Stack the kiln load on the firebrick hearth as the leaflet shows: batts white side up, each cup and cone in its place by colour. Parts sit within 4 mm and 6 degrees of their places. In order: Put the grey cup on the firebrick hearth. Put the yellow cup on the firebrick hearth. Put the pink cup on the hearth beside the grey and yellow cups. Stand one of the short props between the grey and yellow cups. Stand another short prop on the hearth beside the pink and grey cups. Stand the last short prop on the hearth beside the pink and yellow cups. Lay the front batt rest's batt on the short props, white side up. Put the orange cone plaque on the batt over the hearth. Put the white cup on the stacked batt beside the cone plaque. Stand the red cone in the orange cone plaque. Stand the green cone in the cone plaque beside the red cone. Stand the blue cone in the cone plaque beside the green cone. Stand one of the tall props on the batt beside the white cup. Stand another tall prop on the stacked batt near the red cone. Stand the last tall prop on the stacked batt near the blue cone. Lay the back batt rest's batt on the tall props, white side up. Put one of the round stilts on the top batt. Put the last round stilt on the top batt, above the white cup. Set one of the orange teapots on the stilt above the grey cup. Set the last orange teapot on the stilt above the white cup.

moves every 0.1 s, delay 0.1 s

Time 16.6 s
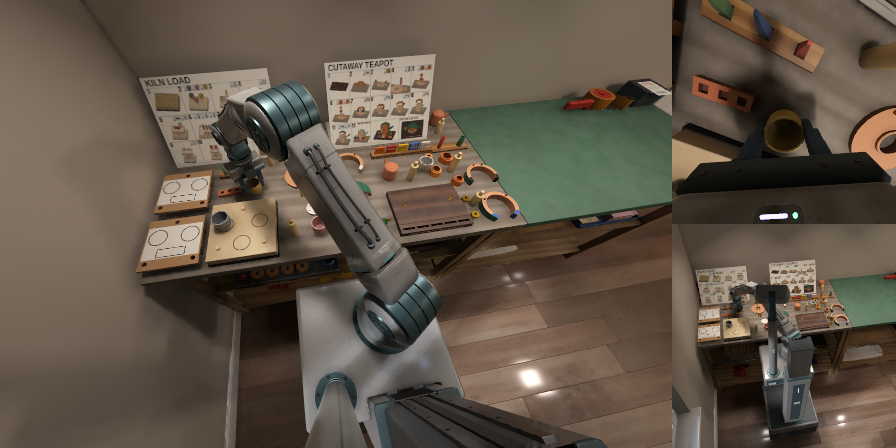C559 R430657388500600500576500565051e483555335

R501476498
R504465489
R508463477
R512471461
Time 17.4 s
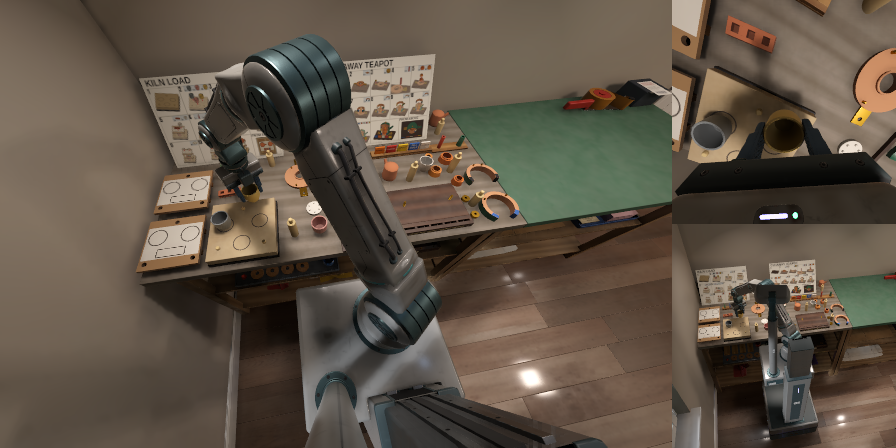C559 R437640367500600501576500565051e493536318

R513509464
R507509479
R503507491
R501504498
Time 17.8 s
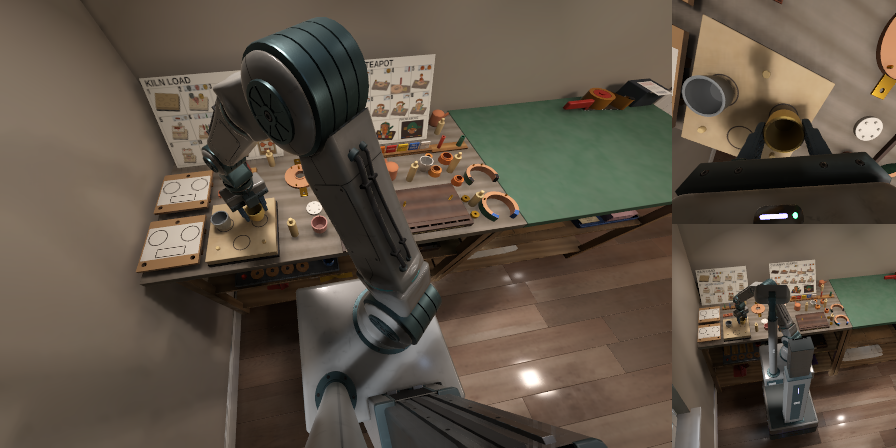C559 R443644351500600501576500565051e497530311

R500502499
R500501500
R500501500
hold
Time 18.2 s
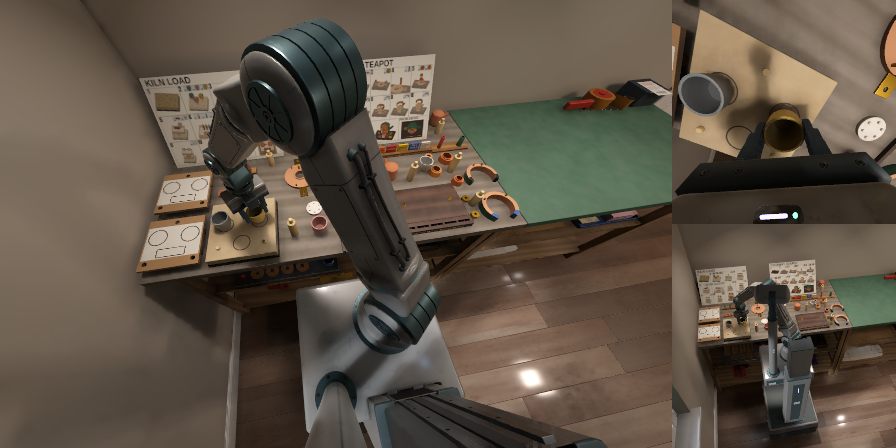C559 R443645350500600500576500565051e496530311

hold
hold
R500504500
R500508500500500501500
R501508500
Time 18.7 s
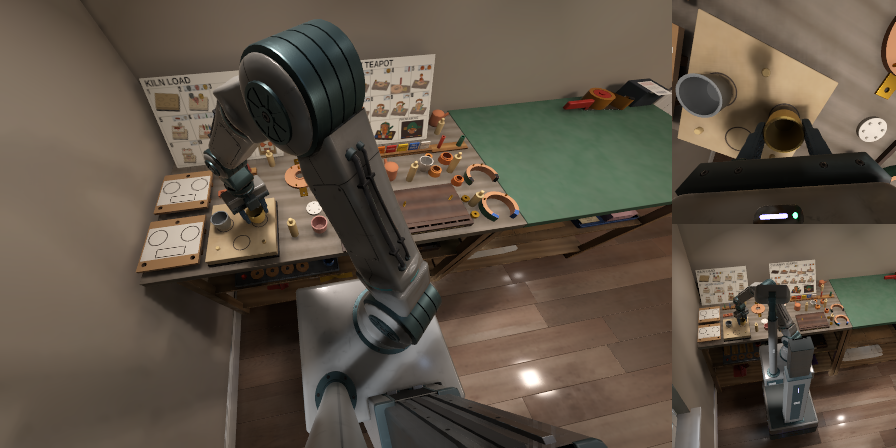C559 R443646350500600500576500565051e496531311

R501504500
hold
R500501500500500500510
hold
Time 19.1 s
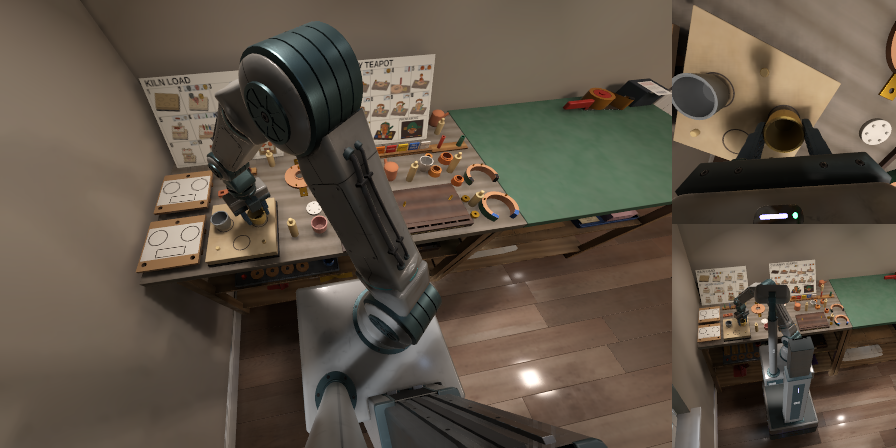C559 R443648350499600500576500565053e496531312

hold
R500500500
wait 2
R500492500
R500484500
R500478500
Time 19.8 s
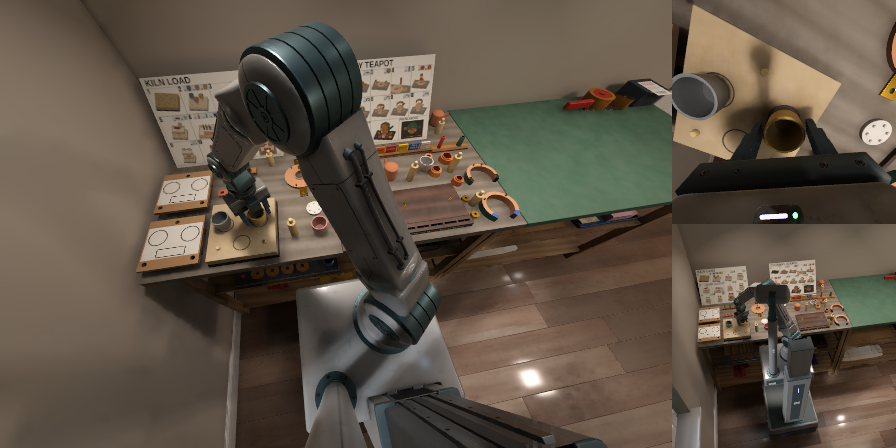C559 R443648350499600500576500565061e496531312

R503475499
R518473499
R536472498500500500506
R553478497
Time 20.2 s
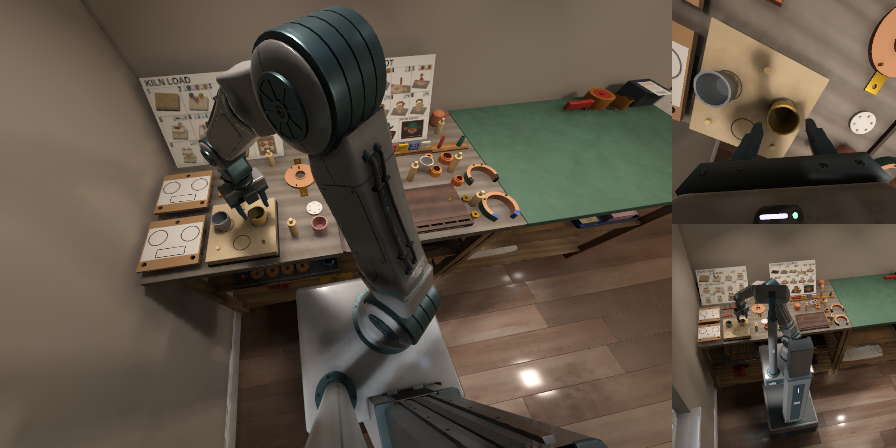C559 R446637350499600500576500565061e502527307

R562486497500500499509
R566491497
R566495497
R560510497
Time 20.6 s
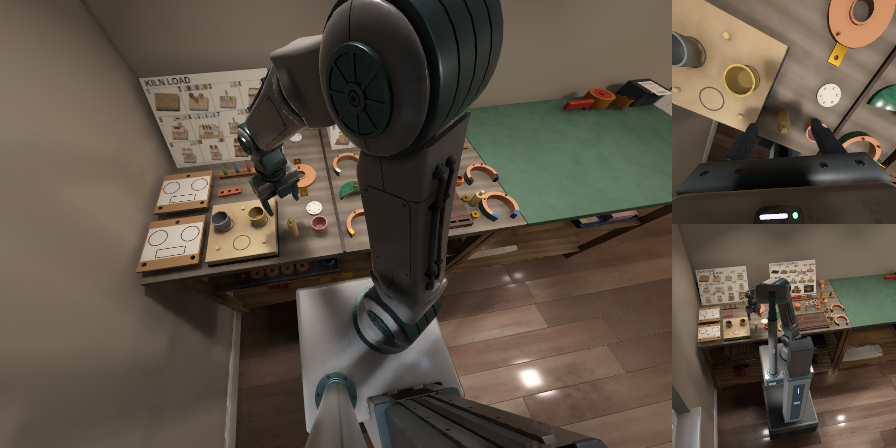C559 R470630349500600501576500565076e518519297

R550527498
R530538499
R512540499
R502530499500500499500
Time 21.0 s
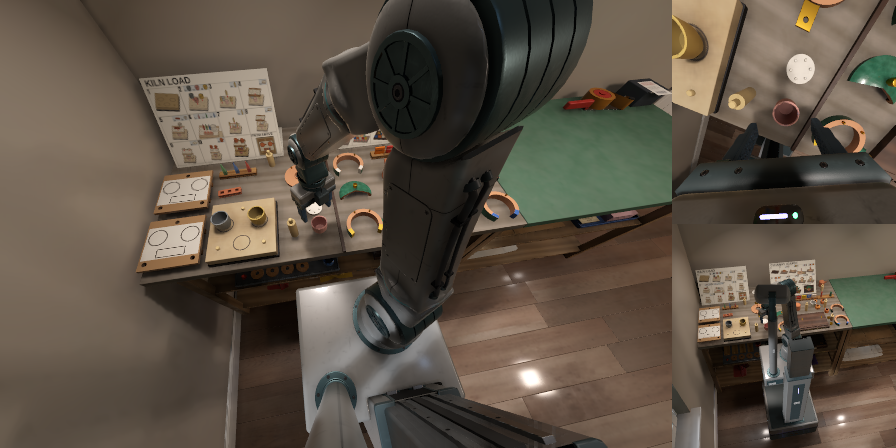C559 R490639348500600500576500565076e523518296

R500517500
R500506500
R500502500
hold
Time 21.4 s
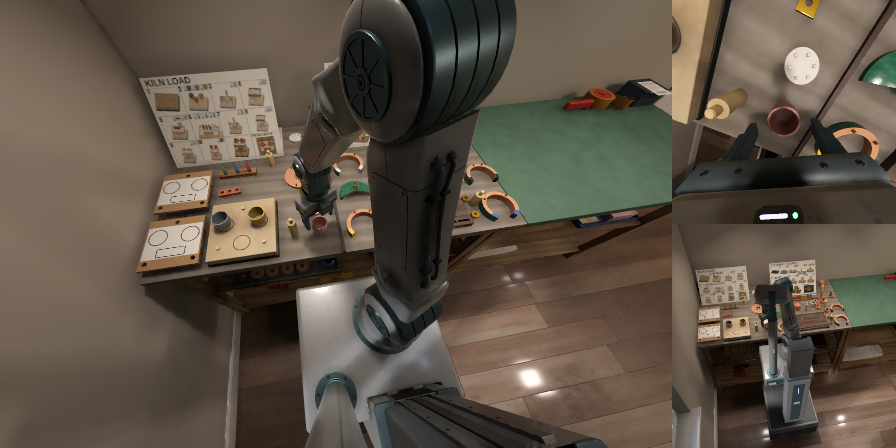C559 R491648347500600500576500565076e519520303

hold
hold
R500513500
R500525500
R500524500
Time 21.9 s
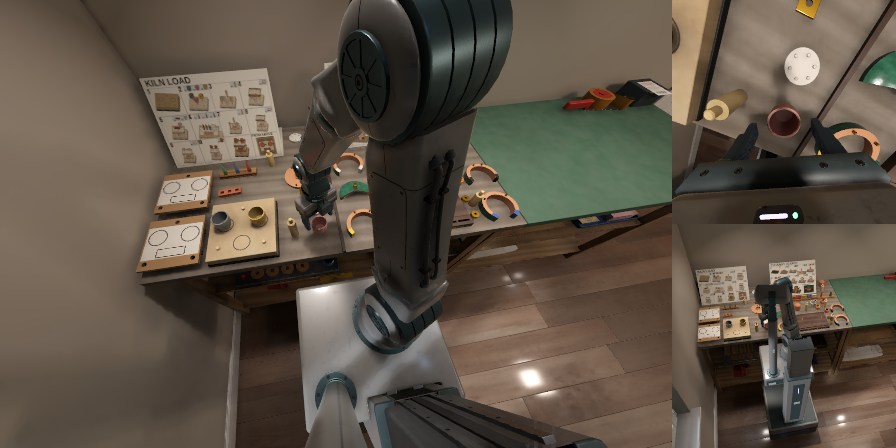C559 R491649348500600500576500565076e518521304

R501514500
R501506499
hold
hold
